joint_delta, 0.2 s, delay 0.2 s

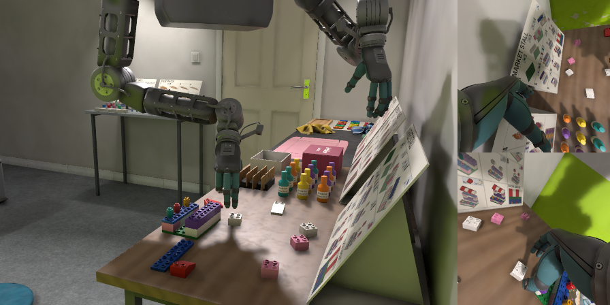R joints -13 13 -53 101 -40 -77 87, 286 -44 69, 1 1 -100, 91 -42 1, 57, tips 15 10 124, 24 82 126, 6 82 125, -10 40 66. L joints -18 53 2 139 47 -97 36, 302 306 308, -46 0 -89, -89 0 46, 96, tips 15 12 123, 21 -106 124, 4 -106 125, -13 -107 122. Torso joints 563. Base. Camera 1121 -364 390, -91 34 -22, 34 94 2

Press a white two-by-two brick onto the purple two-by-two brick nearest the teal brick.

R517465502430488501553501t500500500i500500500m500500500r500500500 L500500501500501499500500 B500500500
